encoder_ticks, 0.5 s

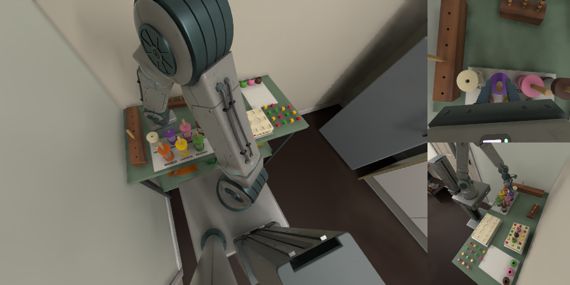R joints -33 19 -2 130 -31 15 52, 451 205 145, 34 4 -94, 15 -99 1, 30. Torso joints 540. Base. Camera -15 128 733, 45 -17 -88, -35 -94 0
1669,2266,2027,3529,1696,2213,2637,30,540,0,0,2048

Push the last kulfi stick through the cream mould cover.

1728,2226,2090,3510,1758,2277,2569,34,541,0,0,2048
